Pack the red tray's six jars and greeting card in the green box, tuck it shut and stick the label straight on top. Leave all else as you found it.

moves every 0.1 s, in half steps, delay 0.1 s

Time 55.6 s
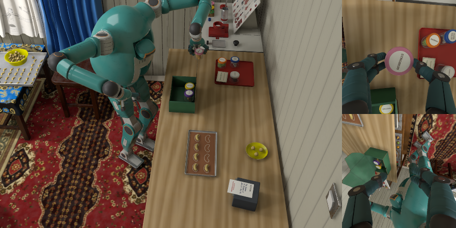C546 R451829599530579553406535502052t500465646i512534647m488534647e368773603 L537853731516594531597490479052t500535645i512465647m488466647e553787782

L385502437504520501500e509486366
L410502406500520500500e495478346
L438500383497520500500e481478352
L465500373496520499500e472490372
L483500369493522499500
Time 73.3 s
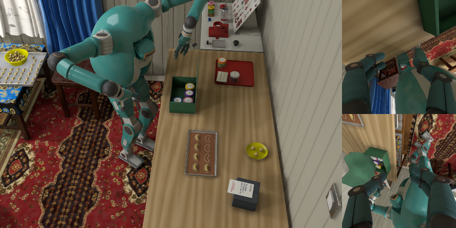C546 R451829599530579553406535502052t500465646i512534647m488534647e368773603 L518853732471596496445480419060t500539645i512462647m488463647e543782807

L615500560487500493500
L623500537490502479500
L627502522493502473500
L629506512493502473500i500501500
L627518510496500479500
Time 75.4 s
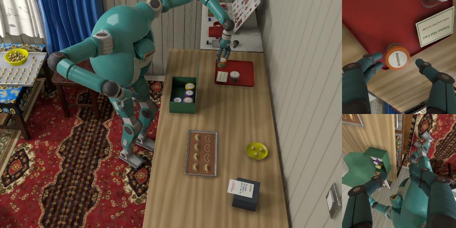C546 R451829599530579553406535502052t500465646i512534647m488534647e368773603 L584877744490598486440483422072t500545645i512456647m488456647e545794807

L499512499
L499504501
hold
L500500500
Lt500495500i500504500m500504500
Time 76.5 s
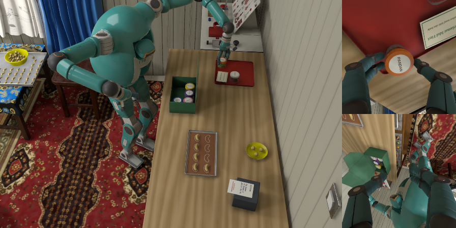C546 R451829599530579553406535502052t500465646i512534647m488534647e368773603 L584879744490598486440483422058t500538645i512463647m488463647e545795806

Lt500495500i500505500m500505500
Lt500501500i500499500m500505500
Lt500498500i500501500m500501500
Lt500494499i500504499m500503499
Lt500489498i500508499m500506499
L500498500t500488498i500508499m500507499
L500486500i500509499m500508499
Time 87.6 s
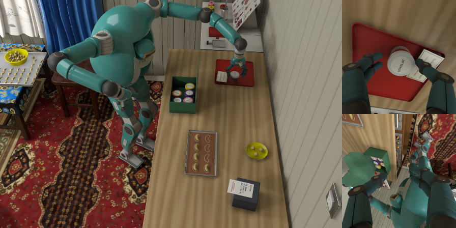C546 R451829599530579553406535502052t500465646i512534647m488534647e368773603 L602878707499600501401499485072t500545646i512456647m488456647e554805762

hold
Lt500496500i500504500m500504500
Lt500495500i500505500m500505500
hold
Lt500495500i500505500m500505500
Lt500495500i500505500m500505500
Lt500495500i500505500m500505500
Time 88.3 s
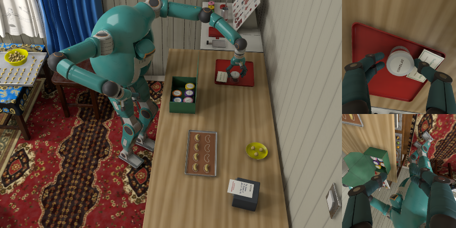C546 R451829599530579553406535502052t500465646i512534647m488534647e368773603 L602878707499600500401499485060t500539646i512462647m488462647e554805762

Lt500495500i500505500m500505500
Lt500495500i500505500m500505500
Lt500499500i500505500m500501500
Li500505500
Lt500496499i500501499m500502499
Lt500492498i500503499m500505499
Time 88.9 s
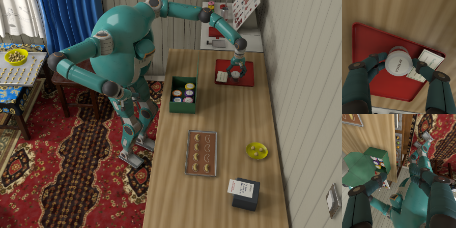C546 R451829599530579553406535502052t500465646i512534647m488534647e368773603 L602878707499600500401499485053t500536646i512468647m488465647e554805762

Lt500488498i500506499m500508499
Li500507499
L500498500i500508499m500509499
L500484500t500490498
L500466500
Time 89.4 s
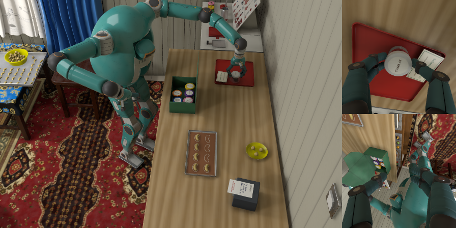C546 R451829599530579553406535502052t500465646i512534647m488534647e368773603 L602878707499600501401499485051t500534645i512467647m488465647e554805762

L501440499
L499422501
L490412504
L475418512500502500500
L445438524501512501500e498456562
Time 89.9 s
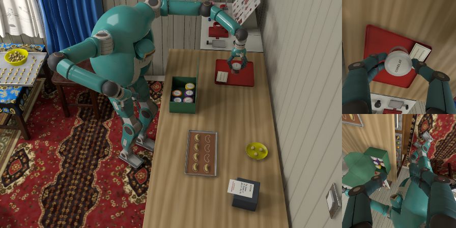C546 R451829599530579553406535502052t500465646i512534647m488534647e368773603 L599858708500600500401500486051t500534645i512468647m488465647e555795767

L414462539500524503500e494462586
L391484550500530503500
L382496555500530503500
L376500555501530504500
L376500555500530506500
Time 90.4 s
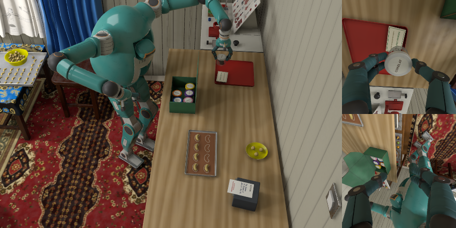C546 R451829599530579553406535502052t500465646i512534647m488534647e368773603 L572852720499600501401499511051t500534645i512468647m488465647e551787791

L376502555500532506500
L377502553501532504500
L374500539503532506500e479480538
L371500519504532510500
L374500483509532514500
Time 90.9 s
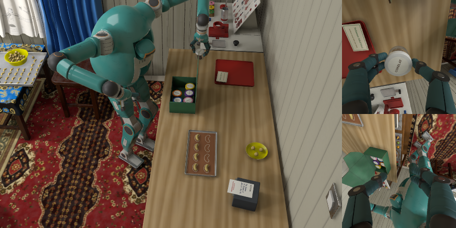C546 R450829599531579553406535502052t500465646i512534647m488534647e368773603 L538852732496600504408495539051t500534645i512468647m488465647e545783804

L382502449514532517500
L402502414511532514500e548526360
L424500395504532507500e536522347
L450500380493532499500e519518356
L474500373486532492500e503514371
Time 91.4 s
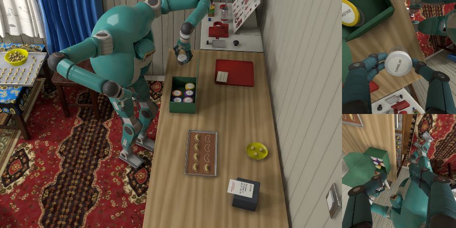C546 R451829599530579553406535502052t500465646i512534647m488534647e368773603 L515853710491599512424486564051t500534645i512468647m488465647e555789770

L488500370482530490500e493510387
L491502376482528490500e487508400
L494508401487518493500
L497508432
L500506466
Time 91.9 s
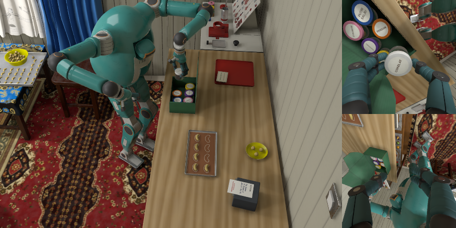C546 R451829599530579553406535502052t500465646i512534647m488534647e368773603 L512854682499600501438499578051t500534645i512468647m488465647e551791745

hold
hold
hold
hold
L500518497
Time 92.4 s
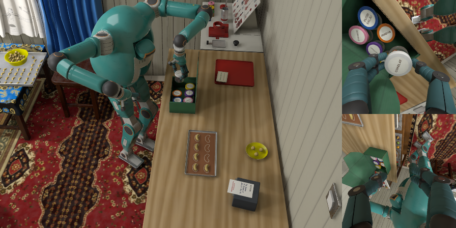C546 R451829599530579553406535502052t500465646i512534647m488534647e368773603 L512854680499600501437499578051t500534645i512468647m488465647e551791744

L499538496500502500500
L499558496
L499568496
L499570499
L499562499
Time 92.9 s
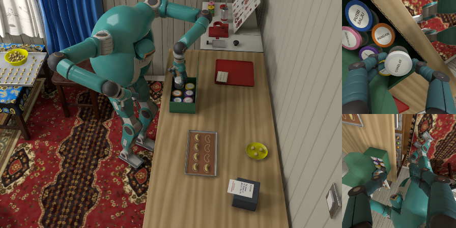C546 R451829599530579553406535502052t500465646i512534647m488534647e368773603 L512869679499600501438499578051t500534645i512468647m488465647e551801743

L499552501
L496542501
L497526500
L499514499
L500506500
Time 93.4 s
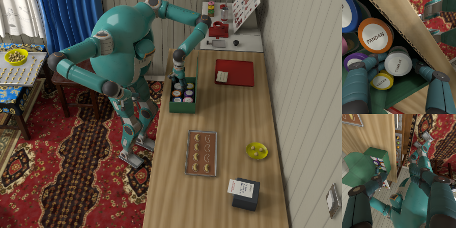C546 R451829599530579553406535502052t500465646i512534647m488534647e368773603 L511878679499600501438499578051t500534645i512468647m488465647e550806742

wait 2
Lt500495499i500504499m500505499
Lt500501500i500501500m500501500
Lt500502500i500498500m500498500
Lt500503500i500497500m500497500
hold
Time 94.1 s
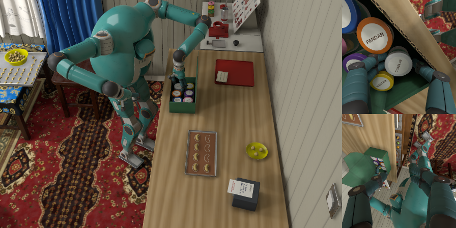C546 R451829599530579553406535502052t500465646i512534647m488534647e368773603 L511878679499600501438499579053t500536646i512467647m488464647e550806742

hold
L500490500
L500472500
L500442503t500501500i500499500m500501500
L500410508
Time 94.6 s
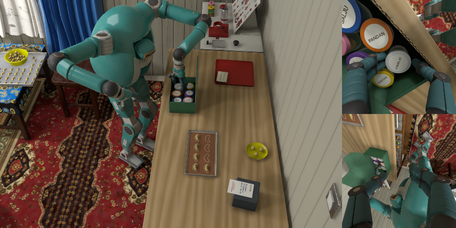C546 R451829599530579553406535502052t500465646i512534647m488534647e368773603 L511872680499600501438499578057t500537645i512465646m488462647e550803743

L503398528501496499500
L505410558504486501500
L505438586510470504500e516454569
L508470606517448508500e513468583
L511490620521434510500
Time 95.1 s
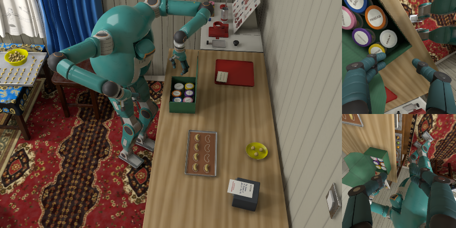C546 R451829599530579553406535502052t500465646i512534647m488534647e368773603 L513853697496600506422493563057t500538645i512464646m488463647e554790757

L512500627523430508500
L525502623518430504500
L547500609510430499500
L573498591500430492500
L595500574491432483500
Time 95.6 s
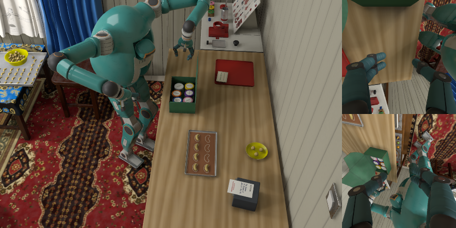C546 R451829599530579553406535502052t500465646i512534647m488534647e368773603 L523853727487599511401487501057t500538645i512464646m488463647e550785793

L609500552489432477500e451468604
L615500526491430477500
L616502493494430483500
L616506460499430493500
L614518438500430497500
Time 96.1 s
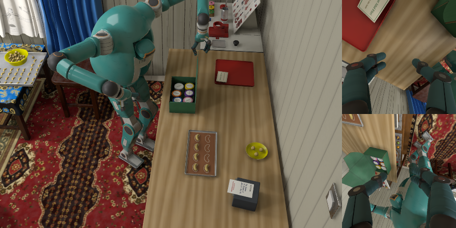C546 R450829599530579553406535502052t500465646i512534647m488534647e368773603 L553853730499600500419499441057t500538645i512464646m488463647e545783804

L606538433501430499500
L596558437501430499500e533538418
L589572441500430497500
L575568450501440496500
L552554464501458499500
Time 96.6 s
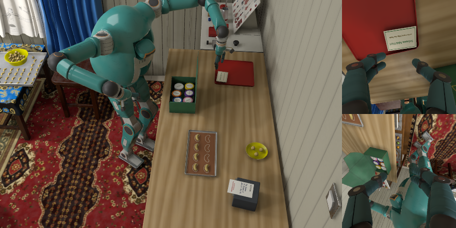C546 R451829599530579553406535502052t500465646i512534647m488534647e368773603 L578868715499600501470500405057t500538645i512464646m488463647e553794783

L531532477500476497500
L513514490
hold
L497500500500500500500
hold
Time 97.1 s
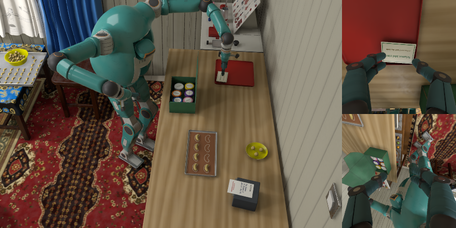C546 R451829599530579553406535502052t500465646i512534647m488534647e368773603 L582872712500600501481501402057t500538645i512464646m488463647e554797779

L500500500
hold
L500504500t500508500i500491500m500492500
L497510500t500517500i500483500m500484500
L497518503t500523500i500475500m500476500
L496528504499502499500t500520500i500478500m500478500
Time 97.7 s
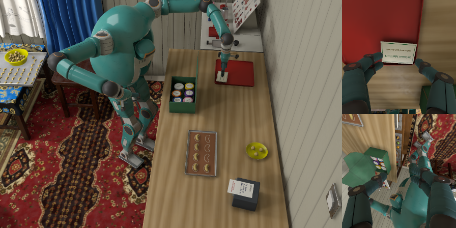C546 R451829599530579553406535502052t500465646i512534647m488534647e368773603 L582874712499600501481501402085t500552646i512450647m488450647e554798779

L496536504t500514500
L497538503499502499500t500508500
L499536501
L499534501i500499500
L499528501
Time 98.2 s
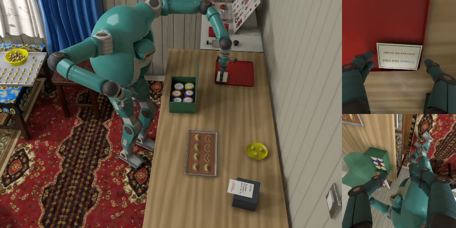C546 R451829599530579553406535502052t500465646i512534647m488534647e368773603 L582882712500600500480500402113t500566646i512436647m488436647e554801779

L500520500
L500512500
hold
hold
hold
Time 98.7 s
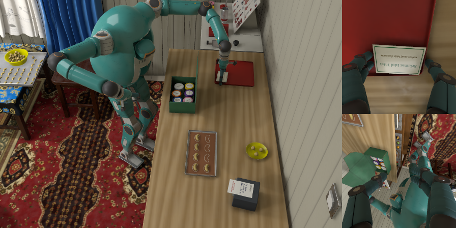C546 R451829599530579553406535502052t500465646i512534647m488534647e368773603 L581886713500600500480500402114t500567646i512435647m488436647e554804778

Lt500491500i500508500m500507500
Lt500487500i500511500m500511500
Lt500495500i500511500m500511500
Lt500505500i500511500m500511500
Lt500503500i500499500m500499500
Lt500497500i500499500m500499500
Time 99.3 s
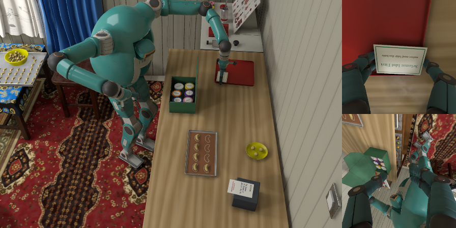C546 R451829599530579553406535502052t500465646i512534647m488534647e368773603 L581886713500600500480500402097t500562646i512448647m488448647e554804778

L500492500t500492500i500501500m500501500
L500480500
L501458499t500495500i500505500m500505500
L500434500t500495500i500505500m500505500
L500418500
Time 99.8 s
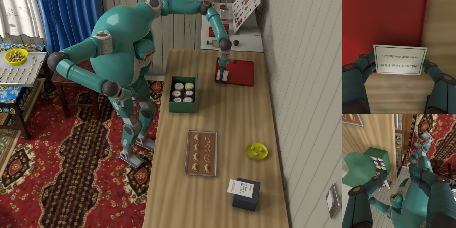C546 R451829599530579553406535502052t500465646i512534647m488534647e368773603 L581880713500600500480500402094t500558646i512447647m488447647e554800780

L500414500
L496414501
L487416507
L465430524e489456537
L434452547501498501500e481458562
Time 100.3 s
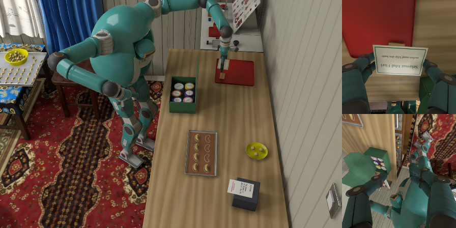C546 R451829599530579553406535502052t500465646i512534647m488534647e368773603 L579857714501600500479500402093t500558645i512448646m488448647e553789785

L410474566501496501500
L399490571501494501500
L396498571
L393500569501496504500
L389502550506496506500
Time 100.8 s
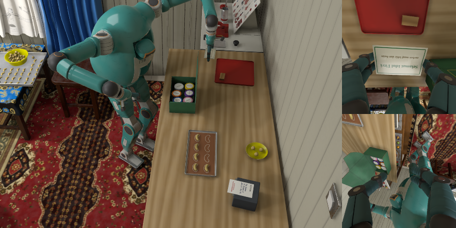C546 R451829599530579553406535502052t500465646i512534647m488534647e368773603 L555852732501600501483501402093t500558645i512448646m488448647e544782807

L383502519513496507500
L380502485518496510500e531502440
L382500457523496511500
L393500434521496510500
L409500416517496506500
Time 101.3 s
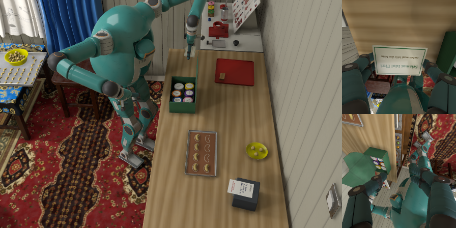C546 R451829599530579553406535502052t500465646i512534647m488534647e368773603 L523852731494599515486514402093t500558645i512448646m488448647e551783789

L436500400507496499500
L464500386493496490500e506506366
L486500377484496485500e495498383
L495500374483496483500e488498393
L498502374481498482500e479500398
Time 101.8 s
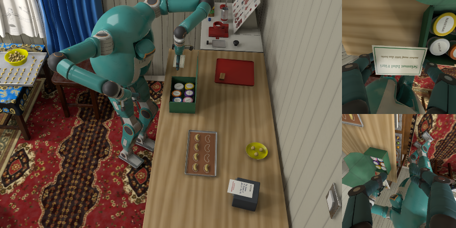C546 R451829599530579553406535502052t500465646i512534647m488534647e368773603 L512852702501599514491514401092t500557645i512448646m488448647e553786753

L498500374481498482500e472498403
L503512380483496483500t500495500i500504500m500504500
L512532388486496486500
L522542412490498490500t500495500i500504500
L524542447t500495500i500504500m500504500
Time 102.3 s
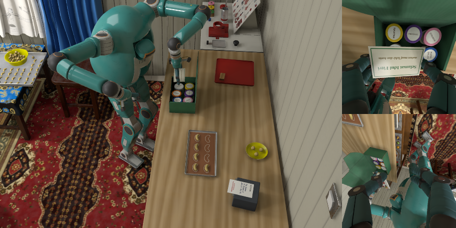C546 R450829599530579553406535502052t500465646i512534647m488534647e368773603 L513857670515599501495502400086t500554645i512451646m488451646e545789730

L518530476
L508514494497502500500
L501504499
hold
hold
